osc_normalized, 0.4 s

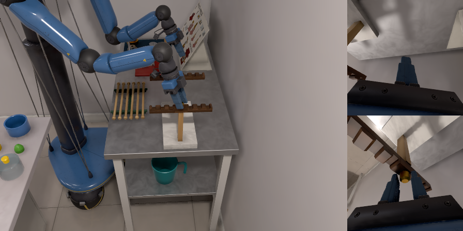R 726 -97 239, 37 0 -93, -1 100 0, 29. L 542 290 216, 45 5 -89, -10 100 0, 0. Base. Camera 1102 -927 989, -33 67 -67, 89 45 1

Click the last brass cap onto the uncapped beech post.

[0.030, 0.004, 0.131, 0.003, -0.051, 0.014, 0.38, 0.000, 0.000, 0.000, 0.000, 0.000, 0.000, 1.00, 0.000, 0.000, 0.000]
